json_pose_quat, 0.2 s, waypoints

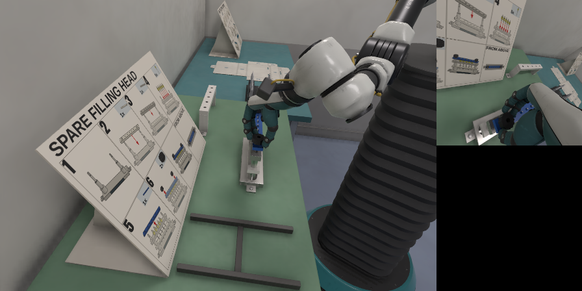R 560 -335 136, 0 1 -100, -34 -94 -1, 26, tips 13 24 125, 25 65 126, 5 65 125, -10 43 56, -22 42 51. Base. Camera 1023 -122 470, -66 -46 -59, -60 79 6
{"arm": {"position": [0.560, -0.335, 0.136], "rotation": [0.006, -0.985, 0.173, 0.002], "gripper": 0.026, "thumb": [0.013, 0.024, 0.125], "index": [0.025, 0.065, 0.126], "middle": [0.005, 0.065, 0.125], "ring": [-0.010, 0.043, 0.056], "little": [-0.022, 0.042, 0.051]}, "base": [0.000, 0.000, 0.000]}

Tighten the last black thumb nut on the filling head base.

{"arm": {"position": [0.562, -0.334, 0.135], "rotation": [0.007, -0.988, -0.156, 0.002], "gripper": 0.034, "thumb": [0.014, 0.022, 0.125], "index": [0.025, 0.071, 0.126], "middle": [0.006, 0.071, 0.125], "ring": [-0.010, 0.041, 0.061], "little": [-0.021, 0.040, 0.056]}}
